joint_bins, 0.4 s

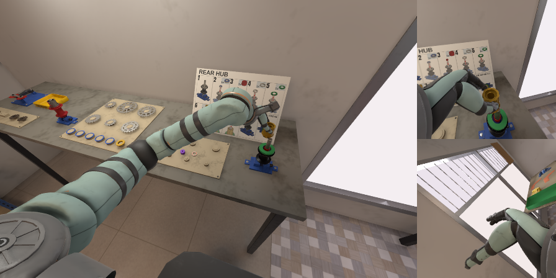R joints 48 138 11 141 -135 86 -18, 346 -276 588, 96 27 9, 27 -96 -4, 81, tips 13 -10 103, 18 89 104, 3 90 105. L joints 60 26 -38 103 61 -91 115, 544 -35 210, 10 -63 -77, -99 -16 1, 16, tips 13 -19 105, 12 -59 105, 5 -38 53. Torso joints 296. Base. Head 18 41. Camera 111 25 547, 67 24 -70, 31 -95 -2

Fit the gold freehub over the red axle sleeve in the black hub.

128 128 128 128 128 128 128 255 128 128 128 128 128 128 128 128 128 129 122 124 123 122 131 128 3 128 128 128 128 128 128 128 128 128 128 128 128 128 128 128
